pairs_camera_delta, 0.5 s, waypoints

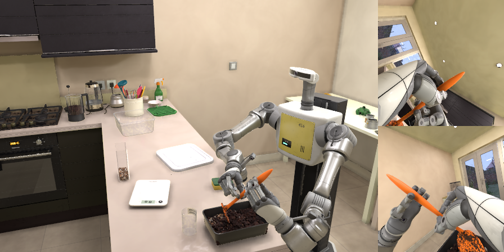R 183 259 1105, 28 74 -61, -73 -24 -64, 0, tips 18 40 122, 19 62 124, 7 49 68, -11 46 60. L 233 194 1067, -28 -70 66, 74 28 61, 6, tips 17 -41 133, 23 -63 134, 6 -62 135, -11 -62 131. Base. Camera 791, -2 -94 -34

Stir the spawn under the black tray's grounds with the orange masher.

R: position x=+0 y=+0 z=+0 rotation rx=-0.1 ry=-0.1 rz=+0.0 thumb thumb_x=+2 thumb_y=+12 thumb_z=-4 index index_x=+2 index_y=-14 index_z=-7 middle middle_x=+0 middle_y=+0 middle_z=+0 ring ring_x=+0 ring_y=+0 ring_z=+0 | L: position x=+1 y=+0 z=+0 rotation rx=+0.1 ry=+0.2 rz=-0.1 grip=-6 thumb thumb_x=-7 thumb_y=-33 thumb_z=-16 index index_x=-2 index_y=+21 index_z=-9 middle middle_x=+0 middle_y=+8 middle_z=-4 ring ring_x=+0 ring_y=+5 ring_z=-2 | base forward=+0 left=+0 turn_left=+0.0
